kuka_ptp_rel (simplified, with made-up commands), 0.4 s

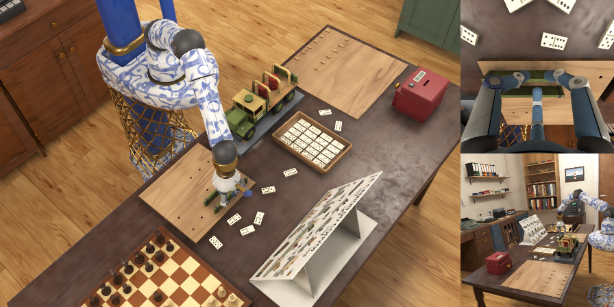R joints 21 54 -7 77 6 51 92, 553 -242 63, -5 0 -100, -52 -85 3, 28, tips 0 -22 146, 19 11 146, -19 11 146. Torso joints 530. Base. Camera 1156 -804 1398, -42 42 -80, 76 65 -6

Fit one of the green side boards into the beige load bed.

PTP_REL {A1 0.03, A2 1.39, A3 0.03, A4 -0.23, A5 0.20, A6 -1.15, A7 -0.09}
GRIP(28.3)
SET_thumb({thumb_x 0.0, thumb_y 1.8, thumb_z 0.4})
SET_index({index_x -1.2, index_y -0.5, index_z 0.0})
